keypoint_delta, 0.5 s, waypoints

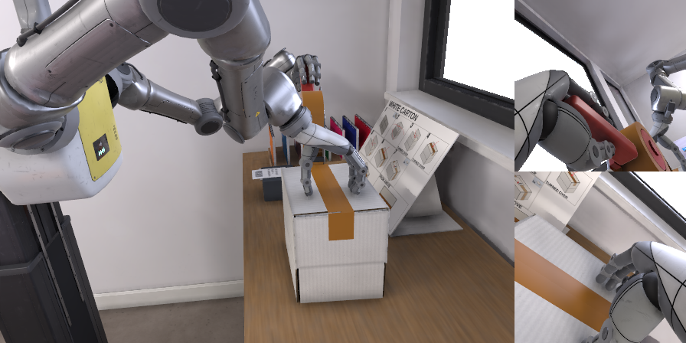R 121 338 708, 1 100 -1, 100 -1 3, 74, tips 11 6 134, 25 97 135, 6 96 135, -12 96 131. L 119 189 1042, 4 40 -92, -11 91 39, 16, tips 16 -33 133, 27 -64 135, 6 -66 135, -11 -56 130. Base. Camera 1365, -3 38 92, 100 9 0

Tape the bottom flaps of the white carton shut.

R500506501493500500502502501t500501500i499499500m501503501r500500500 L501534490502482493500510506t505458480i495525489m500514494r500500500 B500500500
